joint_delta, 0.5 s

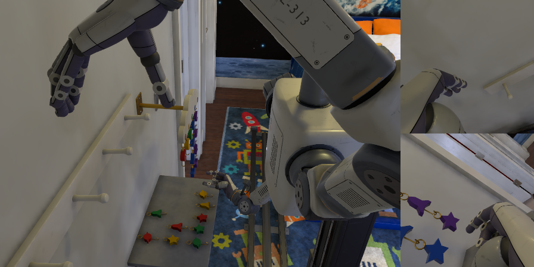R joints -28 17 -7 68 72 68 64, 288 -468 112, 98 -20 9, -19 -98 -3, 38, tips 15 10 125, 15 83 125, 7 44 73, -10 41 64, -21 39 58. L joints 0 136 43 73 125 -96 15, 412 369 921, 0 0 -100, -100 0 0, 96, tips 15 12 123, 21 -106 124, 4 -106 125, -13 -107 122, -28 -104 102. Torso joints 941. Base. Camera 310 763 1120, 1 -85 -53, -100 -1 0

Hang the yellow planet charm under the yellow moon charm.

R430467570672709331152499t500500500i500500500m500500500r500499502l500500501 L500500500500500501500500 B500500500
